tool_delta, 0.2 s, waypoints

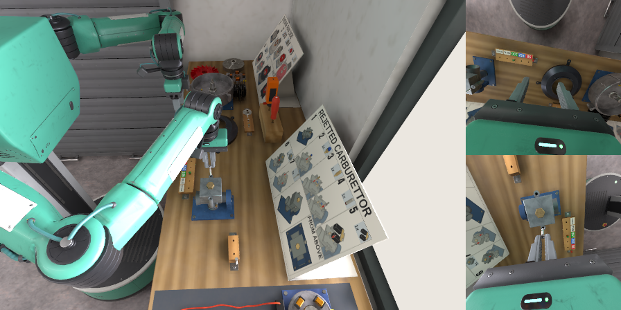R -71 574 474, 1 100 0, -100 1 -4, 8. L -186 530 696, 0 100 0, -3 0 100, 59. Base. Camera 764, 0 75 66, 100 0 0

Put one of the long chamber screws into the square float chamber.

R500499510498500500498 L500500500500500500500 B500500500
